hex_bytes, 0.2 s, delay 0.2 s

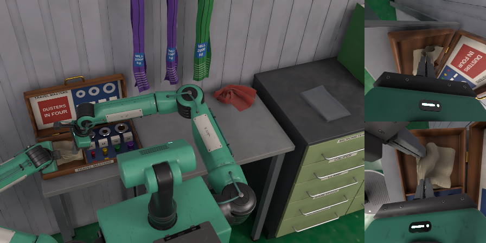R -381 1227 1073, -35 94 3, -40 -17 90, 4. L -451 1227 1041, 1 74 67, -25 -65 72, 2. Base. Camera 1282, 2 70 71, 100 -3 0

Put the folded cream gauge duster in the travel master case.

8007F1822800800800FFF80A7DB813800800800FFF800800800
